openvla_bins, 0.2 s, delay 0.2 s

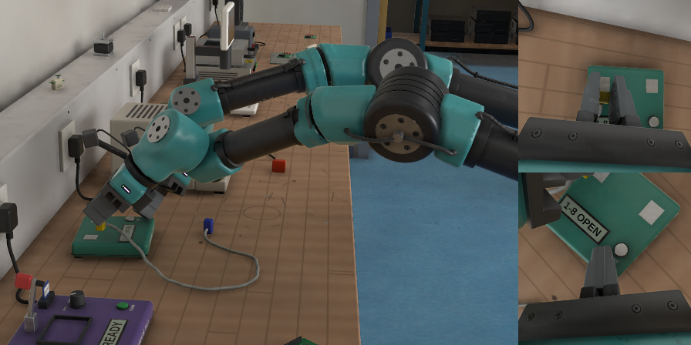R -207 67 1532, -43 87 -22, -78 -23 58, 0. L -274 66 1439, -72 63 28, 8 -32 94, 15. Camera 623, 3 -94 -33

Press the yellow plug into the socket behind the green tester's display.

128 128 128 128 128 128 0 126 129 129 128 128 128 0
